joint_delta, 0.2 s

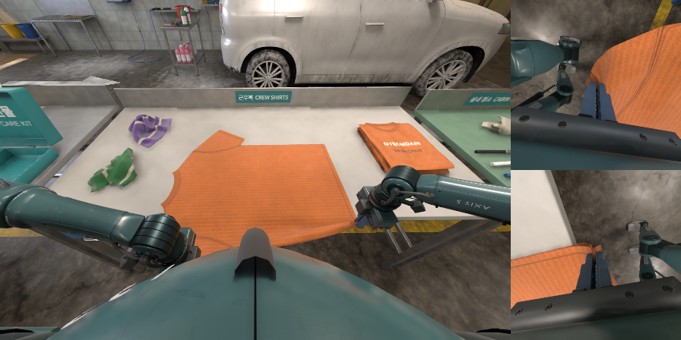R joints 69 71 -99 113 -108 66 -45, 362 -333 861, 0 1 -100, -100 -1 0, 4. L joints 75 50 -118 140 -127 74 8, 231 171 875, 0 0 -100, 100 1 0, 3. Torso joints 465. Base. Head 0 48. Camera 108 0 1391, 67 0 -74, 0 -100 0

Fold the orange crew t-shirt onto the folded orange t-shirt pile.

R507493504489522518488497 L522500519500549506484497 B500500500 E499500
